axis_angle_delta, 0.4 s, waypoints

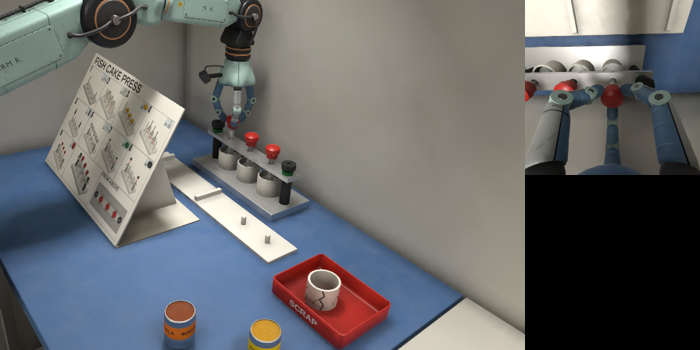R 675 82 151, 0 0 -100, 52 85 0, 28, tips 0 -23 146, 20 10 146, -19 11 146. Base. Camera -19 -799 595, 60 65 -47, 76 -64 9

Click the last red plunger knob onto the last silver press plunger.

position: 0.0 0.1 -1.0; rotation: 0.00 0.31 -0.95 0.8; gripper: 1.3; thumb: 0.0 2.5 -1.4; index: -3.1 -1.8 -2.2; middle: 2.9 -1.7 -2.1
base: 0.0 0.0 0.0
